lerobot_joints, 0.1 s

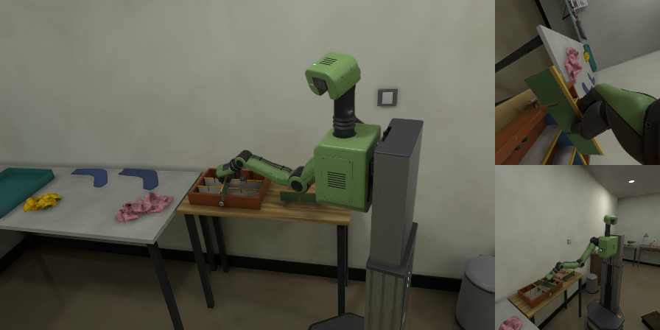R joints 36 6 69 -53 -35, 723 -254 128, 30 -44 -85, 91 41 11, 0, tips 15 39 124, 25 53 125, 6 54 125, -10 38 61. Torso joints 716. Base. Camera -263 1014 1068, 49 -73 -48, -86 -49 -12
{"j1.pos": 36.4, "j2.pos": 6.4, "j3.pos": 68.7, "j4.pos": -53.0, "j5.pos": -34.6, "grip.pos": 0, "thumb_x.pos": 14.9, "thumb_y.pos": 38.8, "thumb_z.pos": 123.7, "index_x.pos": 24.6, "index_y.pos": 53.1, "index_z.pos": 124.9, "middle_x.pos": 6.4, "middle_y.pos": 54.0, "middle_z.pos": 124.7, "ring_x.pos": -10.1, "ring_y.pos": 38.3, "ring_z.pos": 61.3, "t1.pos": 715.7, "forward.pos": 0.0, "left.pos": 0.0, "turn_left.pos": 0.0}

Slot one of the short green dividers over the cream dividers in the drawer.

{"j1.pos": 36.4, "j2.pos": 6.3, "j3.pos": 68.6, "j4.pos": -53.0, "j5.pos": -34.7, "grip.pos": 0, "thumb_x.pos": 16.9, "thumb_y.pos": 56.9, "thumb_z.pos": 116.7, "index_x.pos": 21.8, "index_y.pos": 43.7, "index_z.pos": 121.1, "middle_x.pos": 5.6, "middle_y.pos": 45.5, "middle_z.pos": 120.4, "ring_x.pos": -10.1, "ring_y.pos": 38.3, "ring_z.pos": 61.4, "t1.pos": 715.7, "forward.pos": 0.0, "left.pos": 0.0, "turn_left.pos": -1.2}
